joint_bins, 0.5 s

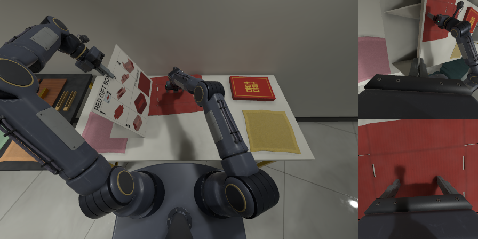R joints -17 89 0 36 -33 43 29, 715 30 22, 37 4 -93, 11 -99 0, 100. L joints 20 33 4 62 7 87 -16, 536 320 319, 0 -49 -87, 1 -87 49, 3. Torso joints 558. Base. Head 0 60. Camera 41 2 775, 50 0 -87, 0 -100 0

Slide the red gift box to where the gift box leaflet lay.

128 127 128 130 128 127 128 232 128 128 128 128 128 128 128 8 128 128 128 128 128 128
